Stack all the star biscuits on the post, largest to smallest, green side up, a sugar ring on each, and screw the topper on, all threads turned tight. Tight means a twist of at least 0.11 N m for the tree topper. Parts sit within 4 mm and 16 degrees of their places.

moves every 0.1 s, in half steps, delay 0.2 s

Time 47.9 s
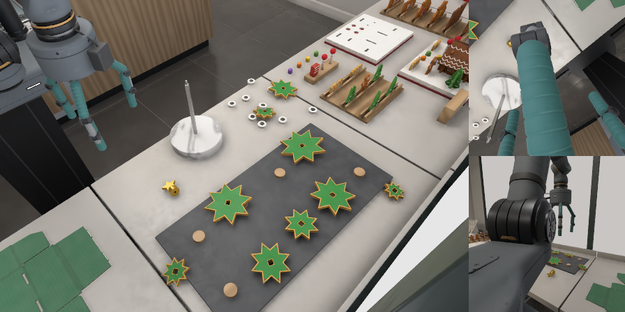C550 R431610367500600500429500430128e380524395

hold
B500503500
B500511500
B500523500
B501534500
B501544500
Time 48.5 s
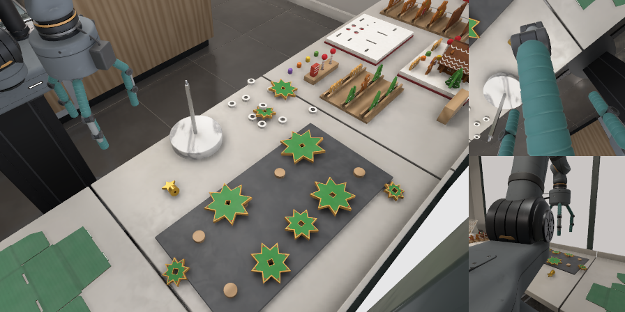C550 R433609368501600500429501430128e382524396

B500552500
B501558499
B501562499
B500564500
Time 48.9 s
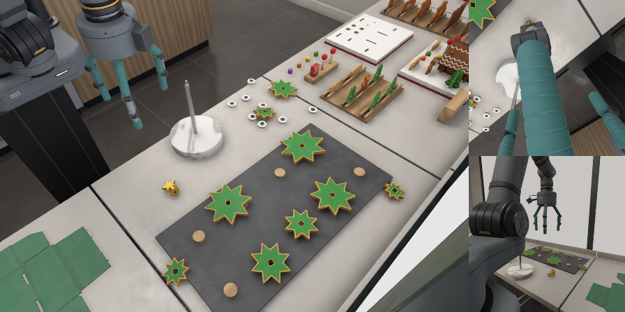C550 R448610383501600500429500430128e395524409

B501564500
B501562500
B500558500
B501553500
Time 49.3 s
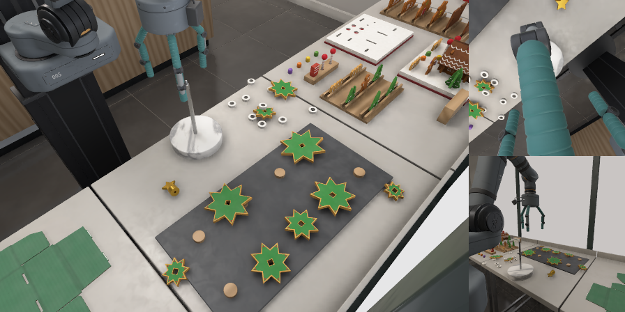C550 R469610402500600500428500430128e416524428

B501545500
B500536499
B500525499
B500514500
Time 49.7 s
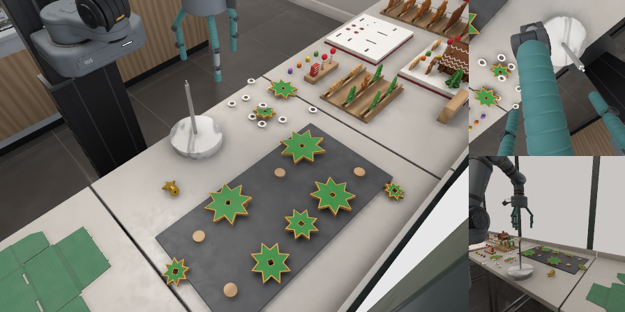C550 R487610419500600500428500430128e436524447

hold
hold
B500500500
R500508500e500508500
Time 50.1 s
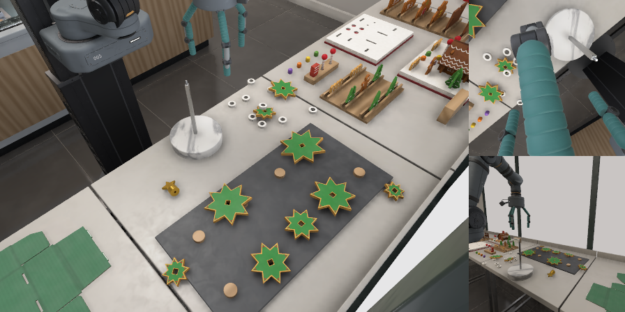C550 R489610421500600500428500430128e438524450

R503522503e500522500
R501538501e501536501
R499548499e500542500
R500550500e501542499
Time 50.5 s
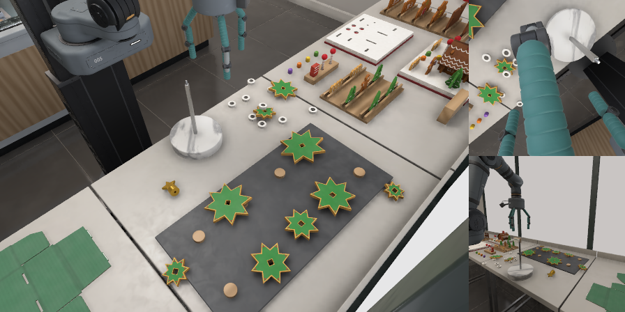C550 R489614421500600500428500430128e439529450

R500544500e500540500
R500538500e500540500
R500536500e500540500
R500528500e499540501
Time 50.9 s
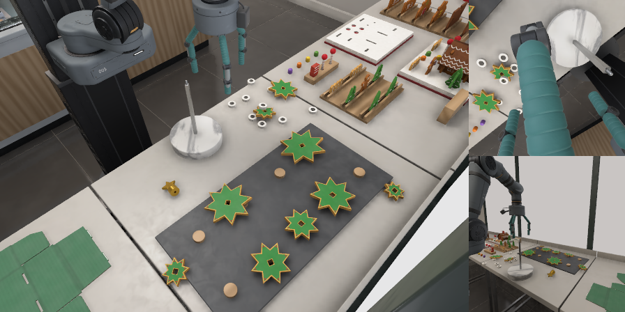C550 R489624421500600500428500430128e439536449

R500514500e499524501
Re500508500
hold
hold
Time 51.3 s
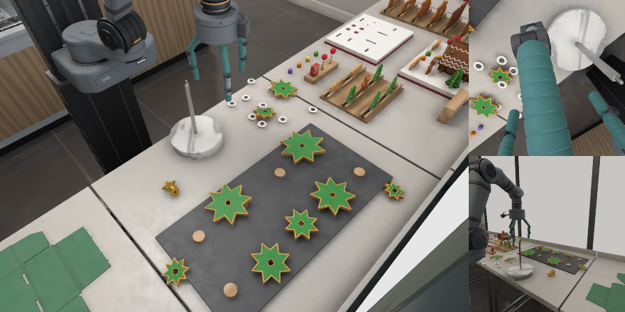C550 R489628421500600500428500430128e438544450

hold
R518514498499488499477
R537526496499476499500
R549532494497470497500
R555536491496466496500
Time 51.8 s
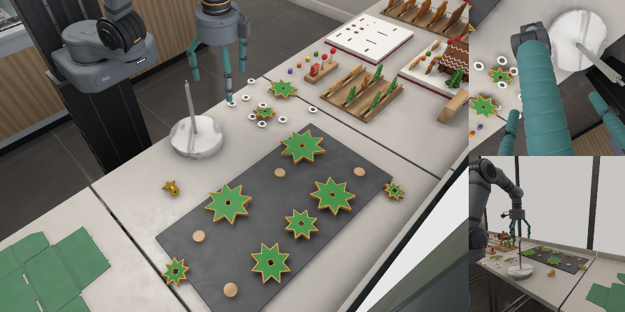C550 R491630421501600499433500426126e442545448

R556538492498464496500
R556538492498464496500
R556538492497462494500
R558536494497462494500
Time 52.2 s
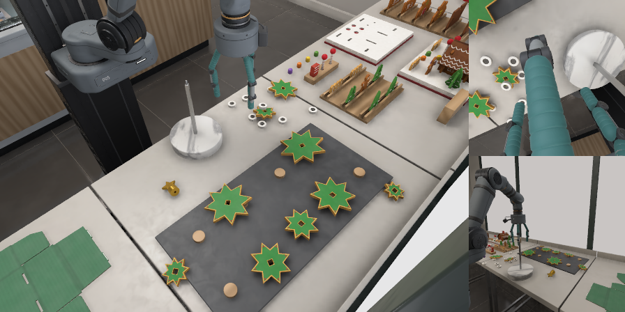C550 R503638419503600498454500411105e452550445

R556536492497464494500
R556538492497464494500
R558538491497464494500
R559538492497464494500
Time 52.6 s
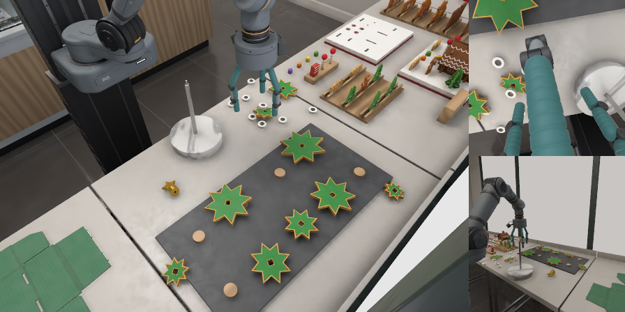C550 R514646418505600498478499402105e459555442

R558536494497464494500
R556536492496464496500
R558538491497462494500
R556536492497464494500
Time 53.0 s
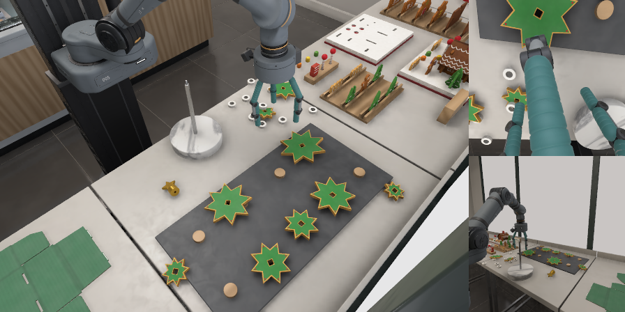C550 R529655416509600498509497400105e470567439

R539526493497474494500
R524514498498486496500
R511504497500494497500
R504502498499498499500
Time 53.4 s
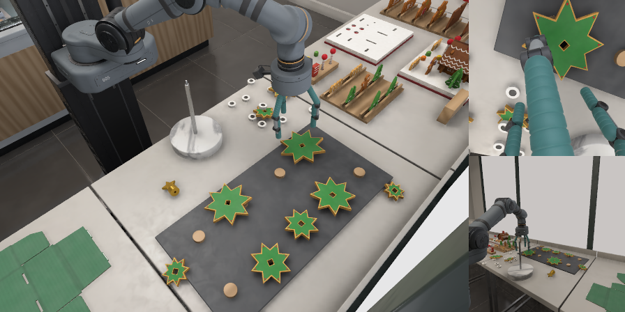C550 R538662415512599498531495405105e475575437

hold
hold
hold
hold
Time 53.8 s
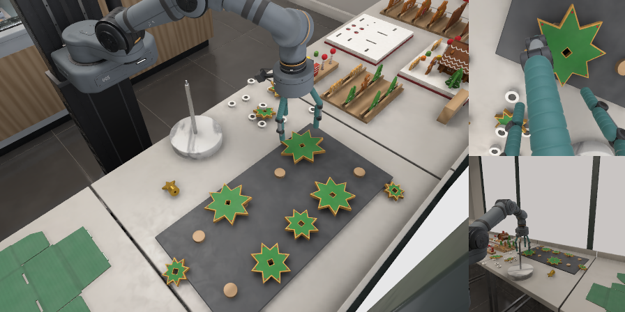C550 R539662415513599498533494406105e476577437

R502520504
R503542508501500499500
R504546507
R504536501
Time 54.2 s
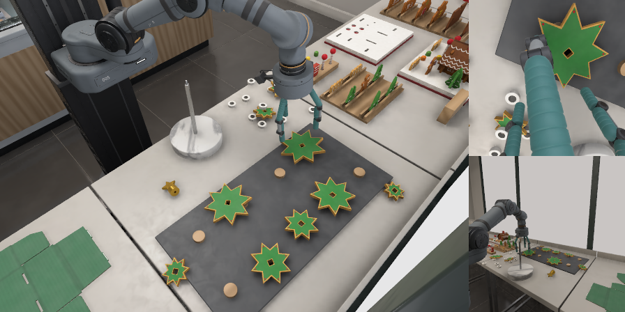C550 R540665416513599498533494406105e476577437

R503522500
R503514500
R504506496
R503502491
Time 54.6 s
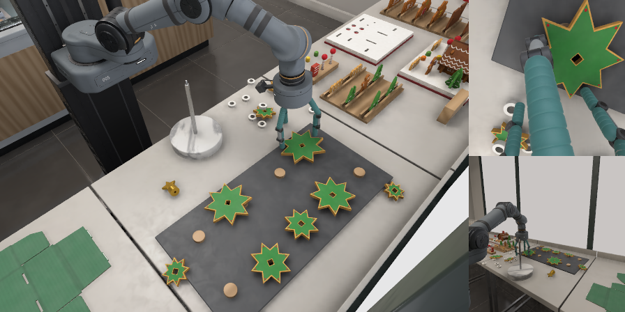C550 R541673416513599498533494406105e478581437

R501500493
hold
hold
R500500500500500500484
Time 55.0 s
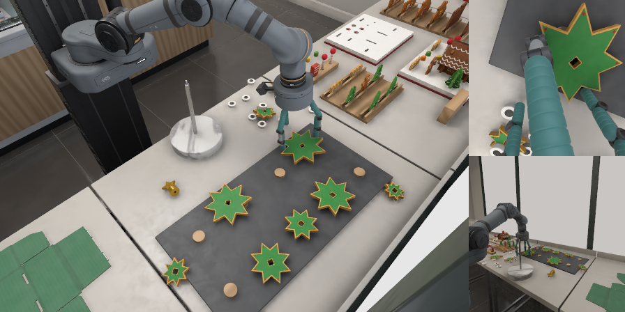C550 R541673415513599498533494406105e479582436

hold
hold
hold
hold
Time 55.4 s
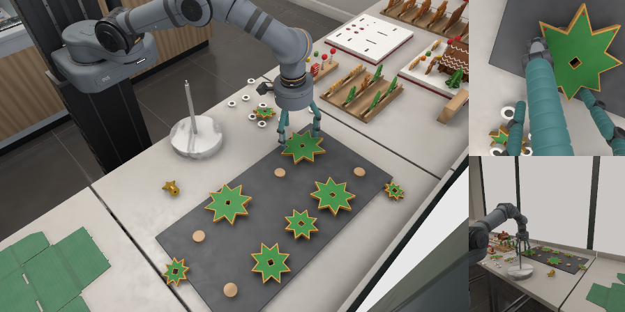C550 R541673415513599498533494406093e479582436

hold
R500496500
R493464502500500500506
R483430503499502501500
R459416509500504503500
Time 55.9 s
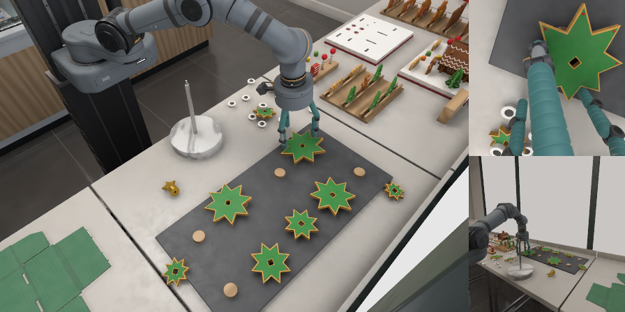C550 R541673415513599498533494406092e478582436

R437420515502504504500
R421424517502506507500
R416426517503506508500
R417428519503506508500
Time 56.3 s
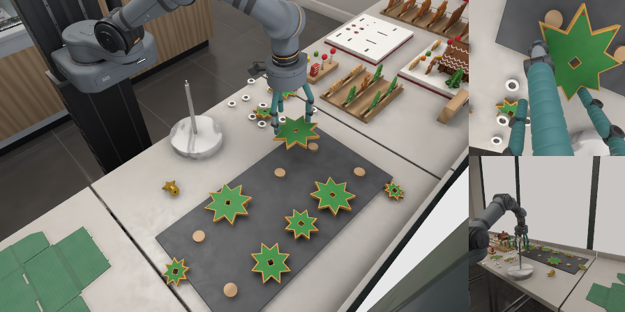C550 R533656417513599498531494405092e470568438

R417428519502506507500
R417428519502506507500
R416428517503506508500
R417428516502506510500
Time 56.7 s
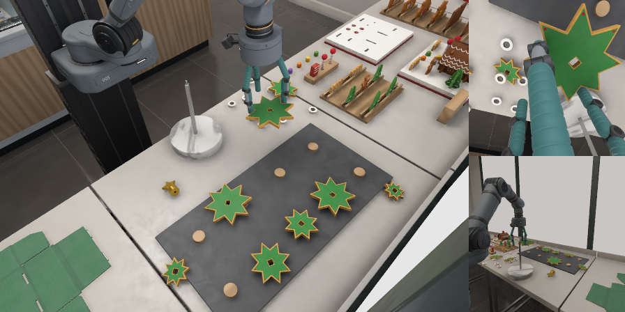C550 R512638421509600498526496404092e451550444

R419430517500506508500
R412440519502508507500
R407452520502508507500
R424470517502504507500
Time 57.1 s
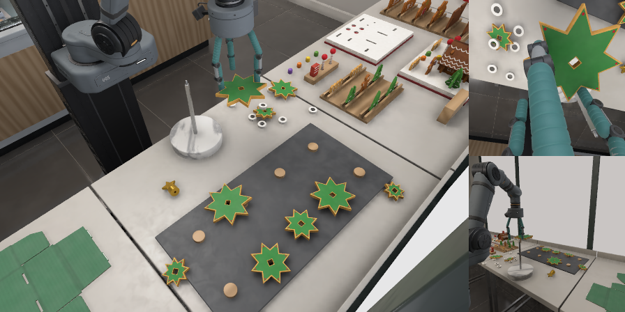C550 R494622425505600499522498402092e434543449

R448488512502502507500
R473498505
hold
hold
